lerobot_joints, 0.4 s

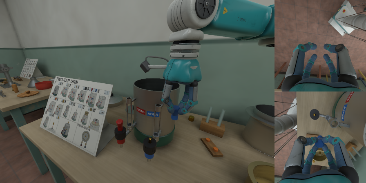R joints 56 70 -54 137 -94 93 -12, 312 -261 258, -1 0 -100, -2 -100 0, 16, tips 0 -16 122, 15 0 122, 0 13 122, -15 0 122. L joints 60 88 -49 125 -80 92 -43, 354 354 332, 0 -1 -100, -10 -100 1, 30, tips 0 22 123, 22 0 123, 0 -22 123, -22 0 123. Torso joints 503. Base. Camera 156 -47 397, 80 -48 -35, -51 -86 0
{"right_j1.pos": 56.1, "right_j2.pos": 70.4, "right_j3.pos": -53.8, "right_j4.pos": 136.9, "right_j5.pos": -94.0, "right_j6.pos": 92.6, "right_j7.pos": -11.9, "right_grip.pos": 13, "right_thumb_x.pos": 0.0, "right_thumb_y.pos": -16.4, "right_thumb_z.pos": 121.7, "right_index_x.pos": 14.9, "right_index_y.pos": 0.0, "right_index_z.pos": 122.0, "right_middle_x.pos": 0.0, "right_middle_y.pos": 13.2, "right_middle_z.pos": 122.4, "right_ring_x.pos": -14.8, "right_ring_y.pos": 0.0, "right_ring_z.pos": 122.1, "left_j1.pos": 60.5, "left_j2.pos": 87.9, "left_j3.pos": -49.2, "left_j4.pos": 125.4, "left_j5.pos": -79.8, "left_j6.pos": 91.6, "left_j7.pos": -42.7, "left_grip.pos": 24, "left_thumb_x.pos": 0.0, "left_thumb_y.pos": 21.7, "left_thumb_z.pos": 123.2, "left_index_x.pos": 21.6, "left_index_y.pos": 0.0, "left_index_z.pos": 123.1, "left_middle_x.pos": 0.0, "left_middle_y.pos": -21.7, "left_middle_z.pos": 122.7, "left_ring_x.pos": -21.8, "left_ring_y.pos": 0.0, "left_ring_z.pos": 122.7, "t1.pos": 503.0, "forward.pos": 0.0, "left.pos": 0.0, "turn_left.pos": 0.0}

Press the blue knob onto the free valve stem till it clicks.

{"right_j1.pos": 60.3, "right_j2.pos": 58.9, "right_j3.pos": -57.1, "right_j4.pos": 131.7, "right_j5.pos": -96.9, "right_j6.pos": 96.0, "right_j7.pos": 3.6, "right_grip.pos": 1, "right_thumb_x.pos": 0.0, "right_thumb_y.pos": 10.1, "right_thumb_z.pos": 103.2, "right_index_x.pos": -21.9, "right_index_y.pos": 0.0, "right_index_z.pos": 90.6, "right_middle_x.pos": 0.0, "right_middle_y.pos": -23.9, "right_middle_z.pos": 89.4, "right_ring_x.pos": 22.1, "right_ring_y.pos": 0.0, "right_ring_z.pos": 90.6, "left_j1.pos": 60.5, "left_j2.pos": 87.9, "left_j3.pos": -49.2, "left_j4.pos": 125.4, "left_j5.pos": -79.8, "left_j6.pos": 91.6, "left_j7.pos": -42.7, "left_grip.pos": 24, "left_thumb_x.pos": 0.0, "left_thumb_y.pos": 22.2, "left_thumb_z.pos": 122.7, "left_index_x.pos": 21.7, "left_index_y.pos": 0.0, "left_index_z.pos": 123.1, "left_middle_x.pos": 0.0, "left_middle_y.pos": -21.7, "left_middle_z.pos": 122.6, "left_ring_x.pos": -21.7, "left_ring_y.pos": 0.0, "left_ring_z.pos": 122.8, "t1.pos": 503.1, "forward.pos": 0.0, "left.pos": 0.0, "turn_left.pos": 0.0}
